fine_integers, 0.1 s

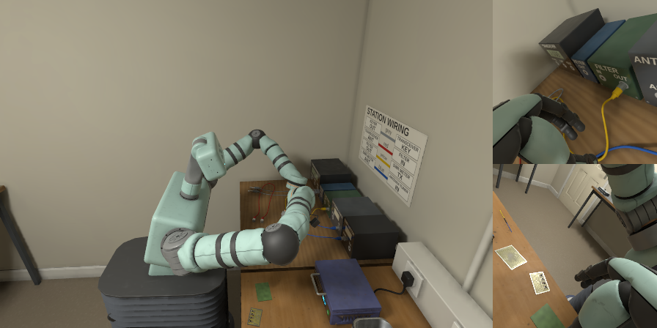R 422 -158 169, 6 -16 -98, -94 -34 0, 81, tips 13 -10 103, 18 89 104, 3 90 105. L 595 224 104, 18 -4 -98, -23 -97 0, 28, tips 13 -19 104, 20 -60 105, 5 -59 105. Base. Camera 316 -837 822, 1 91 -42, 100 -3 -4
42168,-15776,16924,24844,-17430,2176,8060,1270,-1037,10329,1780,8904,10425,345,8967,10526,59506,22421,10356,30862,-3526,2865,2806,1310,-1891,10422,2023,-5967,10542,514,-5949,10509,0,0,0

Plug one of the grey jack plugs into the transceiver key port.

42183,-15745,16923,24852,-17434,2173,8060,1258,-1031,10331,1785,8895,10429,337,8960,10529,57783,24999,10292,31291,400,2892,2824,1358,-1835,10425,2019,-5961,10544,510,-6018,10503,0,7,3
